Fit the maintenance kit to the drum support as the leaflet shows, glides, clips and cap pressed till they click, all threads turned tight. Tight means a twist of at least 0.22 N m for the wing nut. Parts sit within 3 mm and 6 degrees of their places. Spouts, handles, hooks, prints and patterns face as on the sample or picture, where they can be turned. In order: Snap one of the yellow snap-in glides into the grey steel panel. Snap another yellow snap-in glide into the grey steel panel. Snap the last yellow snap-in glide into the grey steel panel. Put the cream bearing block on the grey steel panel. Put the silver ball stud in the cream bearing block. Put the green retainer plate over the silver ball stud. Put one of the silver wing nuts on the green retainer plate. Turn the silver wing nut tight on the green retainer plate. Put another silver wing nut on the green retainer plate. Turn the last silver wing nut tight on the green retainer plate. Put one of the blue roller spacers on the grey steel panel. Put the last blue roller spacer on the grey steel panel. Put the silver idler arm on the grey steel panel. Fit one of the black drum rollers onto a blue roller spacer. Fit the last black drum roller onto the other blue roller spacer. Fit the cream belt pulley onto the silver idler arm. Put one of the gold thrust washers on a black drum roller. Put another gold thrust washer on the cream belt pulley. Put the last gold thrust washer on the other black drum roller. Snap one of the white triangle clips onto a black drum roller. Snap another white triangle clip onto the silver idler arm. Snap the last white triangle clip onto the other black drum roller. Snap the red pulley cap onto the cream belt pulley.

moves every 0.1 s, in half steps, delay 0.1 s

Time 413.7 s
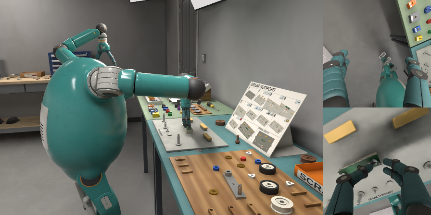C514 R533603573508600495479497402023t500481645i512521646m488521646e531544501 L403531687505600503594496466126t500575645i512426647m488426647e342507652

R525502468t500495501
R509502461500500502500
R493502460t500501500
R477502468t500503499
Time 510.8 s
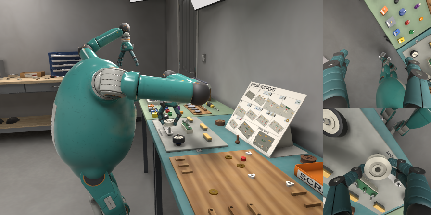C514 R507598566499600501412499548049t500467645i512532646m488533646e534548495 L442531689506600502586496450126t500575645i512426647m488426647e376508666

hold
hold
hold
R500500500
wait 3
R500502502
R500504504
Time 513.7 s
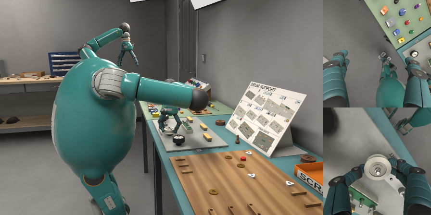C514 R508609567499600501412498548048t500467645i512532646m488533646e533554495 L442531689506600502586496450126t500575645i512426647m488426647e376508666

R500512500
R500500500
hold
hold
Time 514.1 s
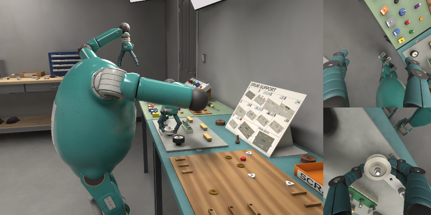C514 R507609567499600501412498548048t500467645i512532646m488533646e533554495 L442531689505600502586497450126t500575645i512426647m488426647e376508666

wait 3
Rt500520495i500484496m500482496
Rt500507499i500494499m500494499
Rt500499500i500501500m500501500
Rt500498500i500502500m500502500
Rt500497500i500503500m500503500
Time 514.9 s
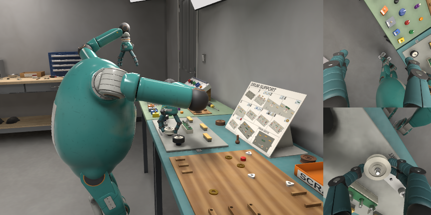C514 R508609567499600501412498548052t500465645i512534646m488535646e533554495 L442531689506600502586496450126t500575645i512426647m488426647e376508666

Rt500496500i500504500m500504500
Rt500493500i500507500m500507500
Rt500495500m500505500
hold
hold
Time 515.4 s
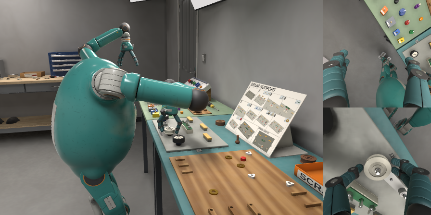C514 R508609567499600501412498548065t500459645i512540646m488541646e533554495 L442531689506600502586496450126t500575645i512426647m488426647e376508666

Ri500501501m500500501
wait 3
R500494500
R500470500
R500444500
R500428500
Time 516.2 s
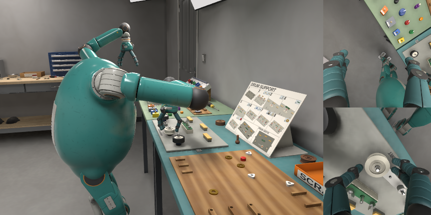C514 R508605567499600501412498548066t500458645i512541647m488541647e533553496 L442531689506600502586496450126t500575645i512426647m488426647e376508666

R500424500
R500450498
hold
R500500500
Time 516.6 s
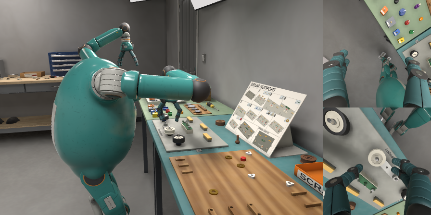C514 R507592567499600501412498548066t500458645i512541647m488541647e534545497 L442531689506600502586496450126t500575645i512426647m488426647e376508666

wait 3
Rt500498501i500501500m500502500
Rt500490503i500509502m500510502
Rt500480503i500521502m500521502
Rt500472500i500527500m500527500
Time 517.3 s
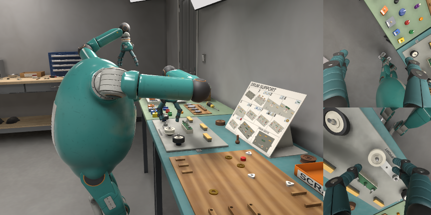C514 R507592567499600501412498548076t500453647i512546648m488546648e534545497 L442531689506600502586496450126t500575645i512426647m488426647e376508666

Rt500479499i500524498m500524498
Rt500485497
hold
Rt500496499
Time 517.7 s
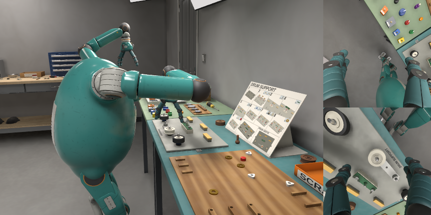C514 R507592567499600501412498548126t500428646i512572647m488573647e534545497 L442531689506600502586496450126t500575645i512426647m488426647e376508666

hold
hold
R511500487500502500500t500510500i500492500m500492500
R524500474500506500500t500512500i500489500m500489500
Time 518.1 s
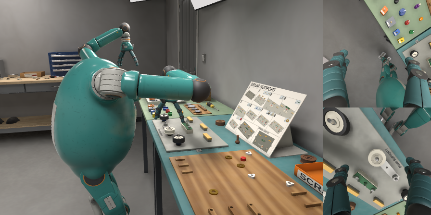C514 R508592567499600501412498548126t500425646i512573647m488573647e534545497 L442531689506600502586496450126t500575645i512426647m488426647e376508666

R535500461500508500500t500511499i500489499m500489499
R542500450500510500500t500508499i500490499m500490499
R549500444500512500500t500507500i500490500m500490500
R553500439500512500500t500507500i500488500m500488500
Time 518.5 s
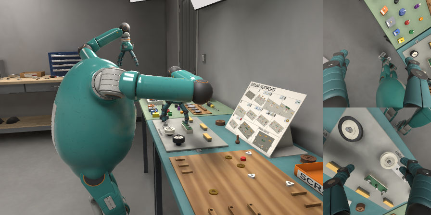C514 R516592557499600502416498554103t500439645i512559647m488559647e535545487 L442531689506600502586496450126t500575645i512426647m488426647e376508666

R553500437500512500500t500506500i500488500m500488500
R553500439500512500500t500507500i500489498m500489498
R553500439500512500500t500507500i500488493m500488493
R553500439498514500500t500508500i500488488m500488488
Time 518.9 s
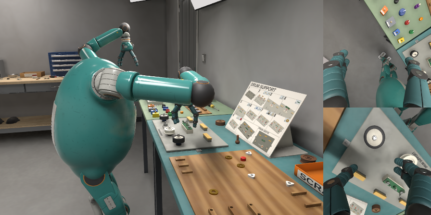C514 R527592544499600502421498561082t500447646i512545646m488545646e533543471 L442531689506600502586496450126t500575645i512426647m488426647e376508666

R553500439498514500500t500508499i500488486m500487486
R555502437500512500500t500509495i500489490m500489490
R555500437500512500500t500509492i500492495m500492495
R553500439500512500500t500510488i500497498m500498498
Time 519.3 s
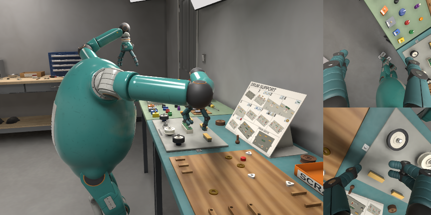C514 R539593530499600502427498568056t500457643i512530632m488530632e529541457 L442531689506600502586496450126t500575645i512426647m488426647e376508666

R553500439500512500500t500511488i500497499m500497499
R553500439500514498500t500510492
R555500437498514498500t500506497i500499500m500499500
R555502437498512500500t500502503i500494498m500494498
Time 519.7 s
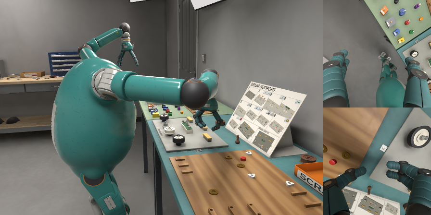C514 R550592517499600502434498575040t500470630i512527630m488527630e524539447 L442531689506600502586496450126t500575645i512426647m488426647e376508666

R553500439500512500500t500494503i500499500m500499500
R553502439500512500500t500502498
R551514441500512498500t500503497i500502501m500502501
R546528448500512498500
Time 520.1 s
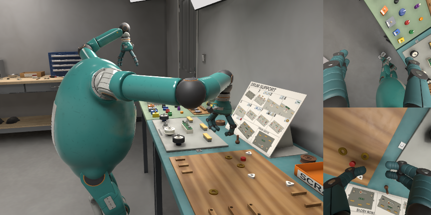C514 R561593503499600502441498581038t500469631i512525630m488525630e521537441 L442531689506600502586496450126t500575645i512426647m488426647e376508666

R533546461500512500500
R520556478500510500500
R507556491
R502546498
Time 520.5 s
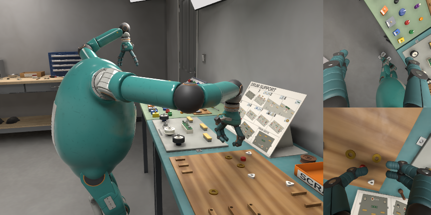C514 R567603496499600502447498585036t500473630i512525630m488526630e519540439 L442531689506600502586496450126t500575645i512426647m488426647e376508666

R500534500
R500524502
R500512502
R500504500
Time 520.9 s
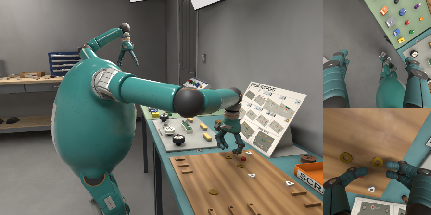C514 R567610496499600502448498585036t500473630i512525630m488526630e519543439 L442531689506600502586496450126t500575645i512426647m488426647e376508666

hold
hold
hold
R498522500
R498542498
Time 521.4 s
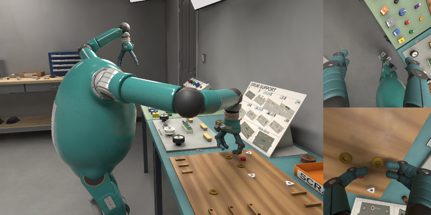C514 R568610496499600502448498585036t500473630i512525630m488526630e519544439 L442531689506600502586496450126t500575645i512426647m488426647e376508666

R498542498
R500528500
R500514500e502498502
hold
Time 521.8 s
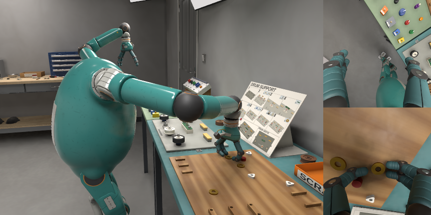C514 R567618496499600502448498585036t500473629i512525630m488526630e519547440 L442531689506600502586496450126t500575645i512426647m488426647e376508666

hold
hold
Rt500504501i500496500m500496500
Rt500505501i500495500m500495500
hold
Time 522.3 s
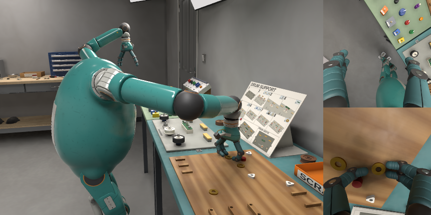C514 R567618496500600502448498585033t500474629i512524630m488524631e519546440 L442531689506600502586496450126t500575645i512426647m488426647e376508666

R498506500i500495500m500495500
Rt500502500i500495500m500495500
Ri500495500m500495500
Rt500503500i500495500m500495500
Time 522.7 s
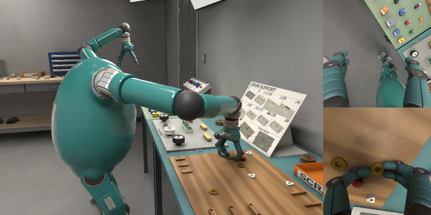C514 R567618496500600502448498585023t500478629i512518630m488518630e519546440 L442531689506600502586496450126t500575645i512426647m488426647e376508666

R498506502t500498501i500498500m500500501
Rt500501499m500498499
Rt500505498i500497498m500497498
Rt500507497i500495497m500495497
Rt500507498i500495498
Rt500508498i500494498m500494498
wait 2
R500490500
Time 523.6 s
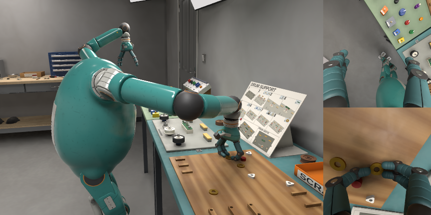C514 R567618496500600502447498585022t500479628i512517630m488517630e519546440 L441531689506600502586496450126t500575645i512426647m488426647e376508666

R498474500
R500450500
R498430502
R493408515500498500500
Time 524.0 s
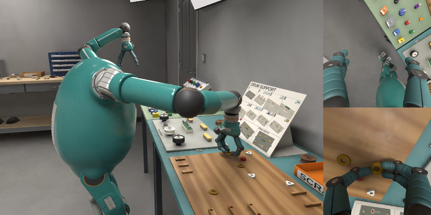C514 R567610496499600502447498585021t500479629i512517631m488517631e519544439 L442531689506600502586496450126t500575645i512426647m488426647e376508666

R483402534500496502500
R466430567500494502500
R450468597498494500500
R443492611498494500500
